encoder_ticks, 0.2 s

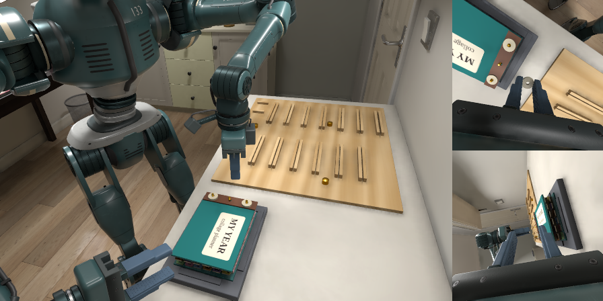R joints 81 41 -123 51 20 78 -37, 557 -209 104, 7 99 -14, 5 -14 -99, 40. L joints 98 20 -109 93 -83 73 117, 456 49 91, -1 0 -100, -71 70 0, 19. Torso joints 421. Base. Camera 863 -327 521, -63 54 -56, 68 73 -6
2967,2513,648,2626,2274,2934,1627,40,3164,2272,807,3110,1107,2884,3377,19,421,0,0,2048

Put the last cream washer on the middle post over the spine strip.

2968,2514,648,2627,2274,2933,1628,40,3144,2175,823,3014,1115,2888,3391,0,421,0,0,2048
